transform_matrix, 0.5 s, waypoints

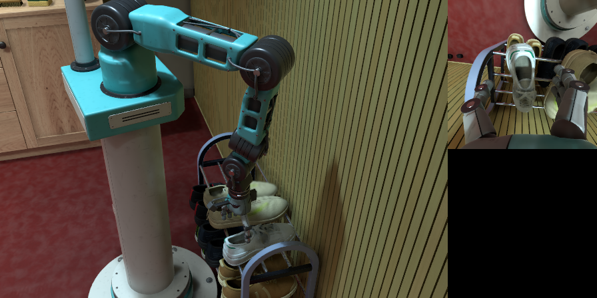R 212 -265 522, 0 0 -100, 0 100 0, 95, tips 0 -55 122, 19 54 123, 0 54 123, -19 54 123. Camera -257 -1113 1471, 37 73 -57, 89 -45 0
matrix: -1.000 0.000 0.000 0.212 0.000 1.000 0.000 -0.265 0.000 0.000 -1.000 0.522; gripper: 0.095; thumb: 0.000 -0.055 0.122; index: 0.019 0.054 0.123; middle: 0.000 0.054 0.123; ring: -0.019 0.054 0.123

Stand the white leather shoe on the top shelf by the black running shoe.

matrix: -1.000 0.000 0.005 0.213 0.000 1.000 -0.006 -0.265 -0.005 -0.006 -1.000 0.458; gripper: 0.080; thumb: 0.000 -0.045 0.124; index: 0.019 0.048 0.124; middle: 0.000 0.048 0.124; ring: -0.019 0.048 0.124
